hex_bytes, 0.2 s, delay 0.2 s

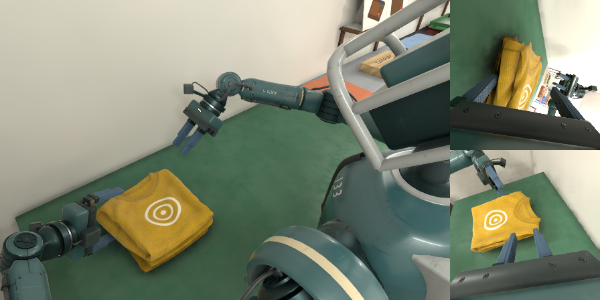R -124 494 653, -62 65 -43, -57 0 82, 34. L -269 557 469, 45 43 78, 23 -90 37, 110. Base. Camera 638, -1 62 79, 100 1 0

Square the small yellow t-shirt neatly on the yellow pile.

800800800800800800B117E7828854800800800000800800800
